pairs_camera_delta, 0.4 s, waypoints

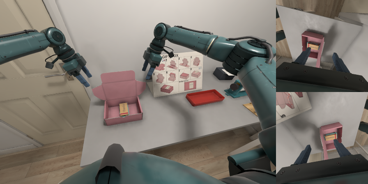R 45 -107 563, -30 74 61, 19 67 -72, 76. L -259 -64 520, 28 66 69, -20 -66 72, 73. Base. Head -11 43. Camera 555, 0 -73 -68

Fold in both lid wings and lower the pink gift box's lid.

R: position x=-13 y=+34 z=+31 grip=-58 | L: position x=+15 y=+31 z=+34 grip=-58 | base forward=+0 left=+0 turn_left=+0.0
